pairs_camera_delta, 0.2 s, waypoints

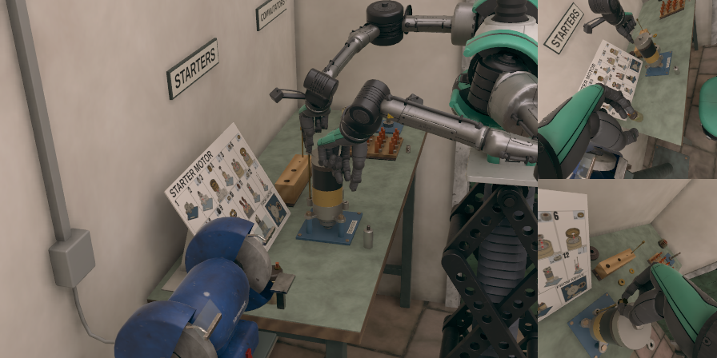R 99 -85 1803, 4 90 44, -11 -43 90, 0, tips 15 35 124, 16 56 125, 7 45 62, -10 43 56, -22 42 51. L 154 2 1384, 5 90 44, 38 39 -84, 24, tips 15 -27 124, 23 -67 125, 6 -66 125, -10 -41 66, -21 -39 60. Base. Camera 956, -5 -90 -44

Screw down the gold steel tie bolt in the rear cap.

R: position x=-1 y=+0 z=-1 rotation rx=+0.8 ry=+10.7 rz=+4.6 grip=-1 thumb thumb_x=+2 thumb_y=+13 thumb_z=-5 index index_x=+2 index_y=-12 index_z=-4 middle middle_x=+0 middle_y=-1 middle_z=+0 ring ring_x=+0 ring_y=-1 ring_z=+0 little little_x=+0 little_y=+0 little_z=+0 | L: position x=+0 y=+1 z=+0 grip=+1 thumb thumb_x=+0 thumb_y=+0 thumb_z=+0 index index_x=+0 index_y=+0 index_z=+0 middle middle_x=+0 middle_y=+0 middle_z=+0 little little_x=+0 little_y=+0 little_z=+0 | base forward=+0 left=-1 turn_left=+0.0
